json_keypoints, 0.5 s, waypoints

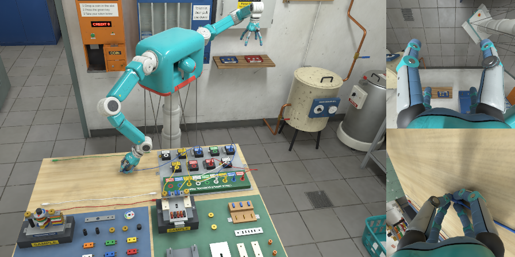R 123 -586 18, -41 -50 -76, 89 -5 -45, 9, tips 0 -6 124, 16 0 122, 0 16 122, -9 0 124. L 327 426 533, 0 0 -100, 0 -100 0, 126, tips 0 73 123, 73 0 123, 0 -73 123, -73 0 123. Base. Camera 1132 -1393 1267, -45 66 -60, 81 59 4
{"right": {"points": [172.5, -525.8, 108.9, 110.0, -585.4, 24.4, 136.0, -586.7, 11.1], "thumb": [0.0, -6.2, 124.4], "index": [15.9, 0.0, 122.2], "middle": [0.0, 16.4, 122.2], "ring": [-9.2, 0.0, 124.2]}, "left": {"points": [327.0, 426.0, 653.1, 326.9, 352.9, 533.1, 326.9, 499.0, 533.1], "thumb": [0.0, 72.7, 123.1], "index": [72.8, 0.0, 123.1], "middle": [0.0, -72.8, 123.1], "ring": [-72.8, 0.0, 123.1]}, "base": [0.0, 0.0, 0.000]}

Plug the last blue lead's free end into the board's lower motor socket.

{"right": {"points": [171.6, -526.4, 107.0, 113.1, -586.1, 20.4, 130.9, -587.0, 11.3], "thumb": [0.0, 3.2, 118.8], "index": [7.9, 0.0, 118.2], "middle": [0.0, 8.4, 118.2], "ring": [2.9, 0.0, 117.3]}, "left": {"points": [327.3, 425.1, 653.3, 327.2, 352.1, 533.2, 327.2, 498.2, 533.3]}, "base": [0.0, -0.1, 0.001]}
